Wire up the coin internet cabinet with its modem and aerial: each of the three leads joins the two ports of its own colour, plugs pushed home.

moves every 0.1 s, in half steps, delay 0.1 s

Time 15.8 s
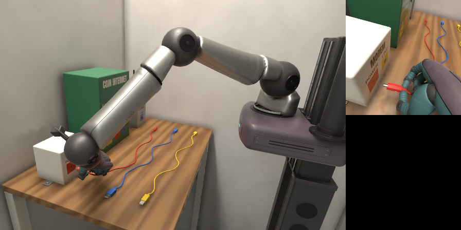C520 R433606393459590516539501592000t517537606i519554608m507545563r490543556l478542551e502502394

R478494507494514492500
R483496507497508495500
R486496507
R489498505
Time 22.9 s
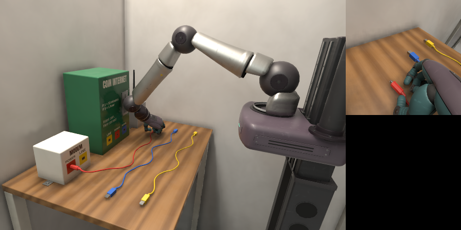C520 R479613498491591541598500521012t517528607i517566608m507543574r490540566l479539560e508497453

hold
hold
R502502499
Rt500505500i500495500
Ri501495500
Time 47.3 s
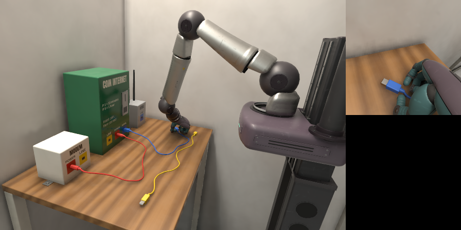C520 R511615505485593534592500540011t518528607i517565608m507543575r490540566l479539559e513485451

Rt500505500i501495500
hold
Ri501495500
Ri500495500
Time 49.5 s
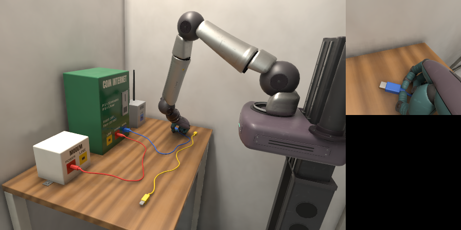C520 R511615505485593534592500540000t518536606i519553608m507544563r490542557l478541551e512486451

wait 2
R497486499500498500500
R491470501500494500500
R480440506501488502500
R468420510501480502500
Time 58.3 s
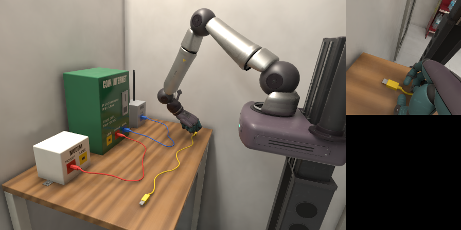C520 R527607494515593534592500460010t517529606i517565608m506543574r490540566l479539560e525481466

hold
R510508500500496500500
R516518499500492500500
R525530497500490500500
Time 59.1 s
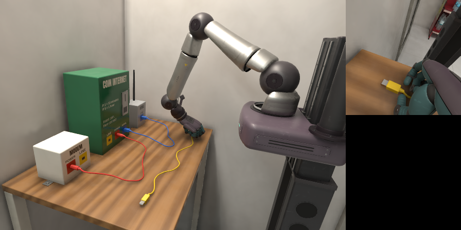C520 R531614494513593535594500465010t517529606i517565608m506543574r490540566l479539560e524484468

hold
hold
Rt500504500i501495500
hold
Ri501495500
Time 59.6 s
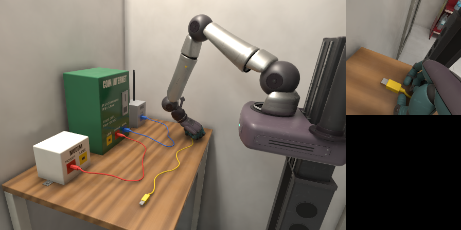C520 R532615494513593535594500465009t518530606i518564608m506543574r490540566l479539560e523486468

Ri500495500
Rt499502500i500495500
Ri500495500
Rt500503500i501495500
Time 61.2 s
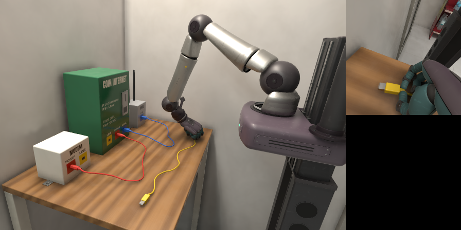C520 R532615494513593534594500465000t517536606i520553608m506543568r491540560l479540555e523486468

R499494498500498500500t502511495i501490494m500500497r500501498l500501498
R495480496500496500500t502512494i500489493m500501498l500501498
R486456490500492500500t502511495i499490494m500501498r499501499
R476426483500486500500t502507497i501493496r499501499l500501499
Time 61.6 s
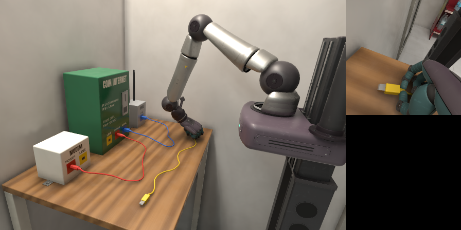C520 R531615494513593534594500466000t517537606i520552608m506544564r491541558l479541552e523485468

R457414469500478500500t502506498i501494497m500501499
R437418454500468500500r500501499
R419438442500458500500r500501499
R409464434500452500500t502507497r500502499
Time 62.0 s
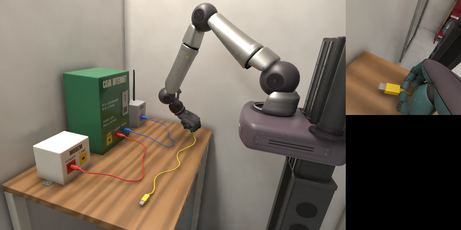C520 R525603490509593536597500476000t516536606i519552609m506545563r490541557l478542551e525476462

R404482435501450502500
R403494433499450503500
R403498433499450503500e464506437
R403500433498448501500
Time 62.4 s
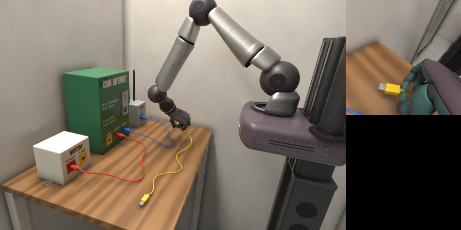C520 R510598479499593537600500503000t516536607i519552609m506545563r490543556l478542551e521473452

R403500433500448500500
R403498433498448501500
R402498434498450501500
R403498436499450503500
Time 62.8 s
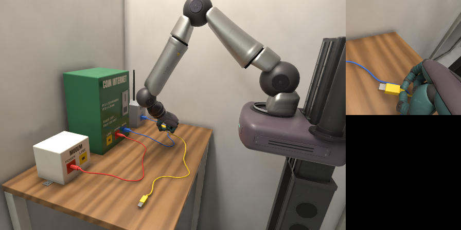C520 R493598468488593534595501531000t516536607i519552609m506545563r490543556l478542551e516474442

R403500436499450503500
R403500433499448503500
R402504434498448501500
R403510436498448501500
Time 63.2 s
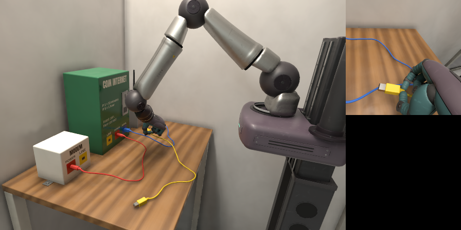C520 R477598458478593529583502556000t516536607i519552609m506545563r490543556l478542551e512477435

R407520438498452501500
R416528444499456503500
R430532454499464503500
R446530464499470503500
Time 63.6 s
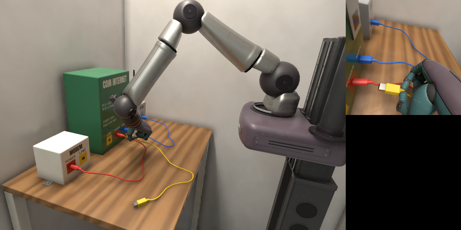C520 R461601447471593521564502577000t516536606i519552609m506545563r490543556l478542551e508481429

R465522478501480502500i502493495
Ri502493496
R495504496500496500500
R500500500
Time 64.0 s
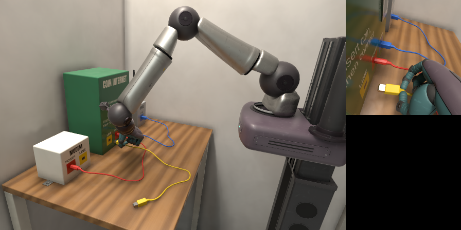C520 R453605442468593518553502585000t517536607i521552608m506545563r490543556l478542551e505486426

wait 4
R504498502
hold
hold
hold
R495498506499504503500
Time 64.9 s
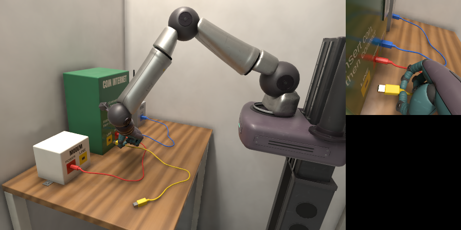C520 R453605442468593517553502585000t517536607i522552609m506545563r490543556l478542551e505486426

R487500509499510506500e495510496
R482500512499512506500
R481502511501512504500
R484500509
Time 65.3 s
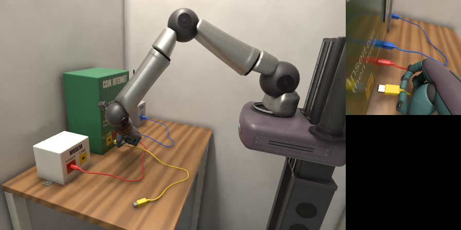C520 R451606443467593518557504582000t517536607i522552609m506545563r490543556l478542551e505487426

R485500506
R487498506
R491498504
R492496503
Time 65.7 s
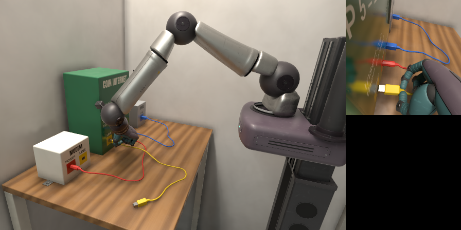C520 R448606444467592519559504581000t517536607i522552609m506545563r490543556l478542551e504489426

R494494502
R496492501499500503500
R494490499
R494490499501500504500t502509496i499492495
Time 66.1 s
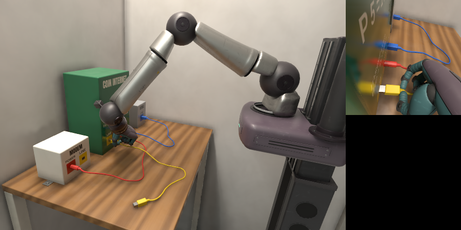C520 R447605444467592519559504581000t516536607i522552609m506545563r490543556l478542551e503490426

R492490498501500504500t502510495i499491494
R494492499501500504500t503511494i500489493
R496494501t503512493i500488492
Rt503513492i501487491
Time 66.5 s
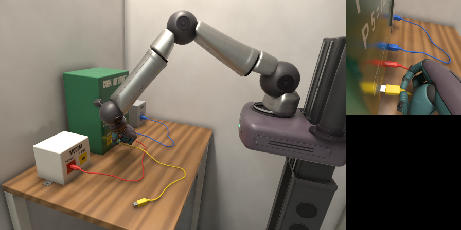C520 R446604444465592520559505581000t515537606i520552608m506545563r490543556l478542551e504489425

Rt504513493
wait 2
R495496503502500503500
R491496504502500506500
R486496505503500508500
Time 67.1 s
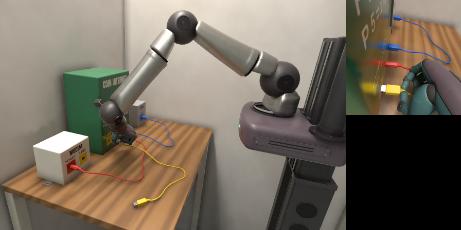C520 R446604444464591520559505581000t515537606i519552608m506545563r490543556l478542551e504489425

R486496505503500508500
R485496506503500508500
R483496507503498508500
R481496508
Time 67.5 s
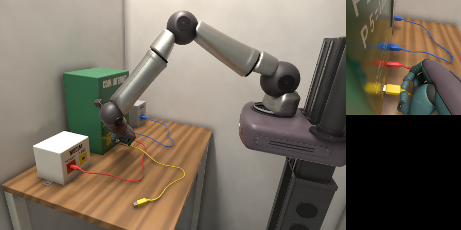C520 R445604444461590521559506581000t515537606i519552608m506545563r490543556l478542551e503489424

R478494507
hold
hold
hold
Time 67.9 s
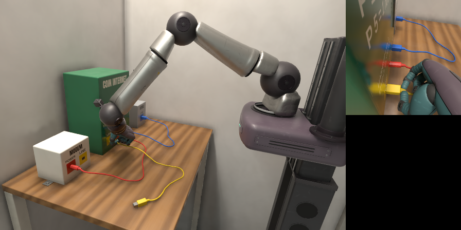C520 R444604444460589522558506581000t515538606i519553608m506545563r490543556l478542551e503490424

R483494507
R482494510
R478494510
R476492511
R475492510
R477492509499500503500
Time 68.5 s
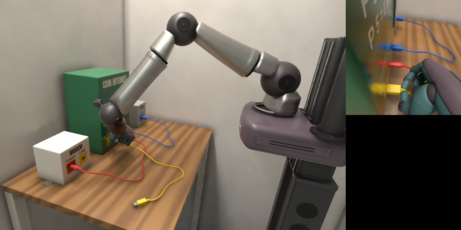C520 R444604444460589522558506581000t514538606i519554608m506545563r490543556l478542551e503490424

hold
hold
R487494506t504510494i502488493m500500501r500500501
R496496505t504502498i501497497m500499505r500499502l500500502
R502496503t503494500i499507499m500499508r500499505l501498504
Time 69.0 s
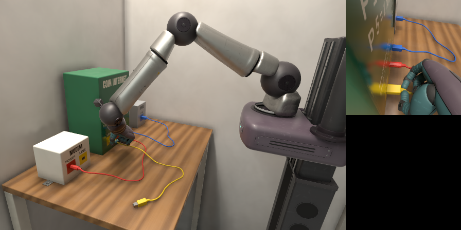C520 R443604444460589521558507581000t514539606i519554608m506545563r490543556l478542551e503490424

R505498504t503491502i498510500m500501507r500498505l501497507
R507498503t504490503i498510501m500500506r500499504
R507496503t504490503i499505501m500500502l500499504
R506494501t504492501m500500502r500500502
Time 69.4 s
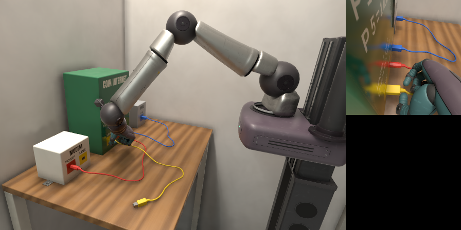C520 R444604445459589521558507581008t516532606i518565608m506544572r490541562l479539558e503489424

R506492501m500500501r500500502
R509488499t500501500r500500502
R513480498t499503500m500499501r500500502
R522470493500498500500
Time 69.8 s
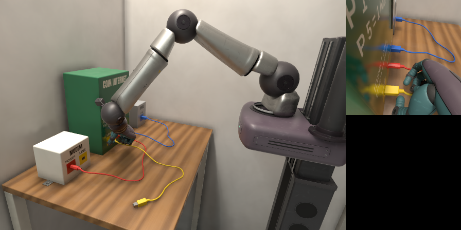C520 R445603444459589521558507581013t519527607i517565608m506544573r490541564l479539559e504488424

R534464482500496500500r500499501
R551460458502486499500r500499501
R567460432501476497500
R575470408502464496500
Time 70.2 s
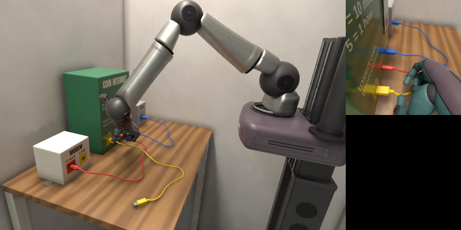C520 R450598440459589520555507584010t518529607i517565608m506543574r490540566l479539559e507482423

R575482390502458496500
R574494382504452495500e524464433
R572500378504450495500e522472429
R572502378504448495500
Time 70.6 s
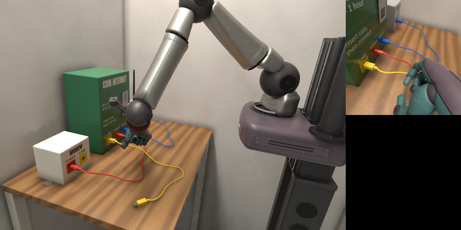C520 R462595422457590512534504594010t518529607i517565608m506543574r490540566l479539559e512473416

R570502379503450493500
R570502379503450493500
R569506378501450494500
R570516379502450496500
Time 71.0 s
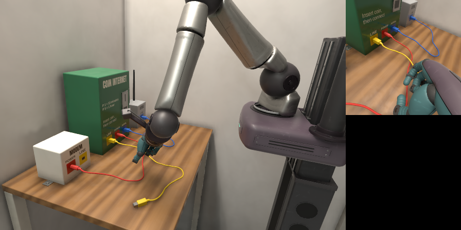C520 R473596402458591501506502600010t518529607i517565608m506543574r490540566l479539559e515470405

R568526380502450496500
R563542387502452496500
R556552398502456496500
R546550418502466496500
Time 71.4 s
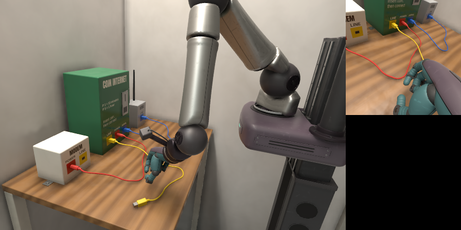C520 R483600382461592491479500598010t518529607i517565608m506543574r490540566l479539559e517472393

R535542442501474497500
R521526466
R511512485
R504502495500498500500
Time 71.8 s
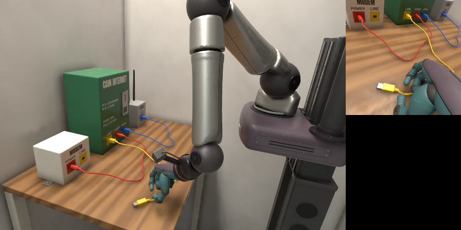C520 R488607373464592487465500594010t518529607i517565608m506543574r490540566l479539559e516478385

hold
hold
hold
R495508506500496500500
R488518511500490500500
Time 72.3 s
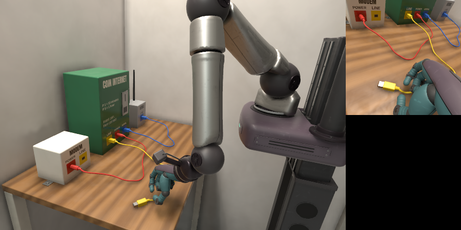C520 R488607372465593487465500594010t518529607i517565608m506543574r490540566l479539559e516479384

R483530514500488500500
R481536515500488500500
R486536512500490500500
R491530508
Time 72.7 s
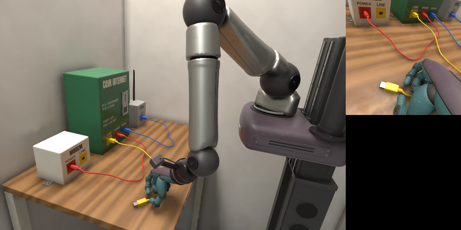C520 R485612374466593485459500591010t518529607i517565608m506543574r490540566l479539559e514482384

R498518504
hold
hold
Rt500505500i501495500
hold
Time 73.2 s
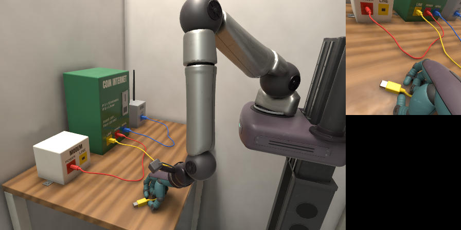C520 R485615375466593484457500590010t518529606i518565608m506543574r490540566l479539559e512485384

Ri500495500
Ri500495500
Ri500495500
Rt499502500i500495500
